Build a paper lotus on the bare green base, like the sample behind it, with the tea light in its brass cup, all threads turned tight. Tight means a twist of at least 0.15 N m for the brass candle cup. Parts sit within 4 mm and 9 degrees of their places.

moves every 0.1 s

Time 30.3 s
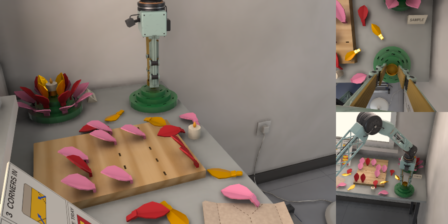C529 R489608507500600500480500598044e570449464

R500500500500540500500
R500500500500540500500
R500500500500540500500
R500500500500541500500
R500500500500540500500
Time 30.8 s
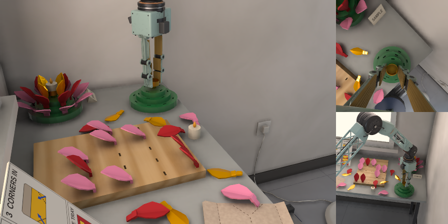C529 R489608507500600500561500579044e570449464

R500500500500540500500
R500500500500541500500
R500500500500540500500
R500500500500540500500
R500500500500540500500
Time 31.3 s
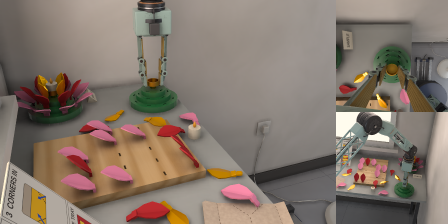C529 R489609507500600500599500513044e570449464

R500500500500540500500
R500500500500540500500
R500500500500541500500
R500500500500540500500
R500500500500540500500
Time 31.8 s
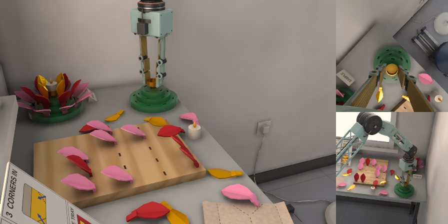C529 R489609507500600500580500440044e570449464

R500500500500540500500
R500500500500540500500
R500500500500540500500
R500500500500541500500
R500500500500540500500
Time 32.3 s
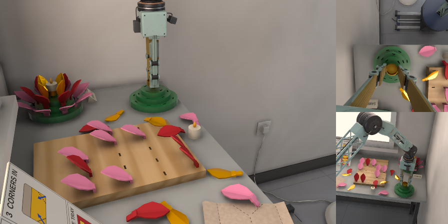C529 R489609507500600500514500401044e570449464

R500500500500536500500
R500500500500531500511
R500500500500519500500
R500500500500507500500
hold
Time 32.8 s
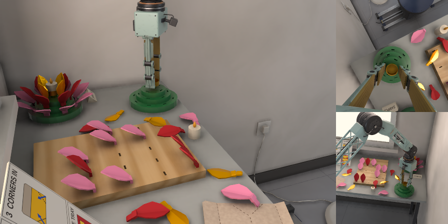C529 R489609507500600500476500403055e570449464

hold
hold
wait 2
R500500500500482500500
R500500500500465500500
R500500500500460500500
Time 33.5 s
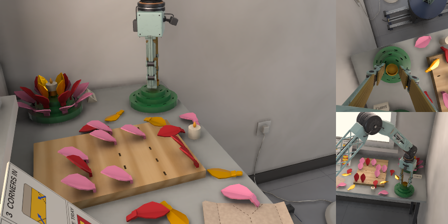C529 R489609507500600500502500400055e570449464

R500500500500460500500
R500500500500460500500
R500500500500460500500
R500500500500460500500
R500500500500459500500
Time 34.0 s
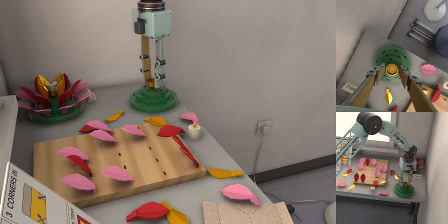C529 R489609507500600500572500430055e570449464

R500500500500460500500
R500500500500460500500
R500500500500460500500
R500500500500460500500
R500500500500459500500
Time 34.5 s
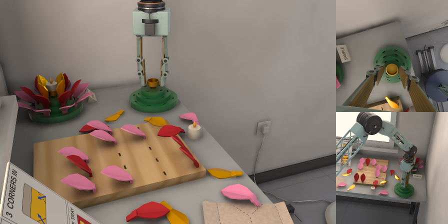C529 R489609507500600500600500501055e570449464

R500500500500460500500
R500500500500460500500
R500500500500460500500
R500500500500460500500
R500500500500460500500
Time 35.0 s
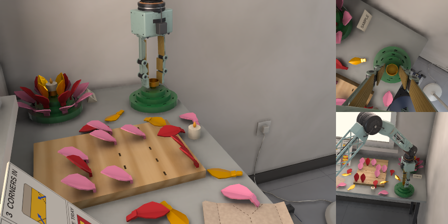C529 R489609507500600500570500571055e570449464

R500500500500460500500
R500500500501460500500
R500500500501460500500
R500500500500460500500
R500500500500460500500
